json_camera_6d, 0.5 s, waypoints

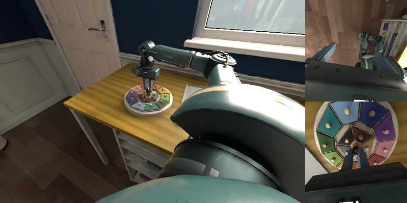R -25 -72 651, 0 77 64, -90 -28 33, 18. L -386 131 -123, 0 77 64, 61 -51 60, 110. Base. Head -52 40. Camera 445, 0 -77 -64
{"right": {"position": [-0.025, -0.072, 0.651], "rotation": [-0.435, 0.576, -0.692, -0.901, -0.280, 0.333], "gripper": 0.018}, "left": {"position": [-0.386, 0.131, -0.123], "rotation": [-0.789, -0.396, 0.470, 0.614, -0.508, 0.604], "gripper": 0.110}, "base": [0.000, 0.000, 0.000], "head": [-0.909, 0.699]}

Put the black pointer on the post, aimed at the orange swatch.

{"right": {"position": [-0.025, -0.068, 0.655], "rotation": [-0.444, 0.573, -0.689, -0.896, -0.286, 0.340], "gripper": 0.000}, "left": {"position": [-0.386, 0.132, -0.123], "rotation": [-0.789, -0.396, 0.470, 0.614, -0.508, 0.604], "gripper": 0.110}, "base": [0.000, 0.000, 0.000], "head": [-0.908, 0.698]}
